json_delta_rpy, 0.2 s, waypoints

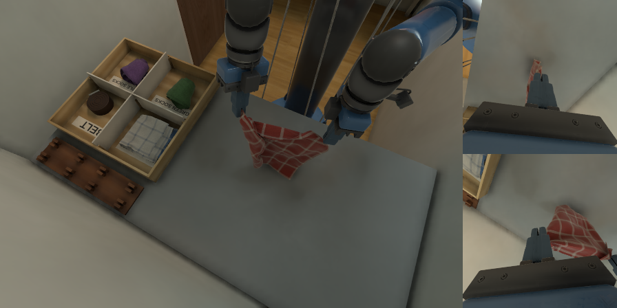R 406 -79 268, 30 7 -95, -78 59 -21, 2. L 349 138 227, 16 0 -99, 92 35 15, 1. Base. Camera 664 74 731, -30 -22 -93, -50 86 -4

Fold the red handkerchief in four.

{"right": {"position": {"x": -29.3, "y": 10.9, "z": 13.8}, "rotation": {"roll": 0.4, "pitch": -0.2, "yaw": -1.5}, "grip": 0.00}, "left": {"position": {"x": -11.1, "y": 19.3, "z": 22.0}, "rotation": {"roll": 1.6, "pitch": -1.3, "yaw": -6.0}, "grip": 0.00}, "base": {"forward": 0.0, "left": 0.1, "turn_left": 0.0}}
